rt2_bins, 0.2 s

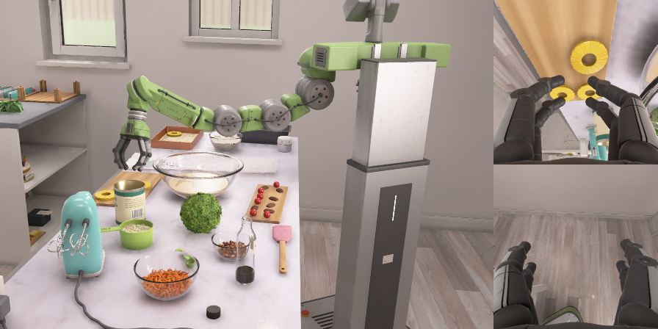R 479 -380 1150, 64 -30 -71, -42 -91 0, 126, tips 18 -74 147, 18 74 147, -18 74 147, -18 -74 147. L 127 852 998, -29 23 -93, -63 -77 0, 33, tips 18 25 147, 18 -24 147, -18 -24 146, -18 24 146. Base. Camera -1472 1184 1519, 86 -40 -30, -42 -91 3

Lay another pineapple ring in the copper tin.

0 128 128 128 128 128 128 0 128 128 128 128 128 128 128 128 128 128 128 128 128 128 118 128 128 128 187 128 128 128 128 128 128 128 128 128 128 128 128 128 128 128
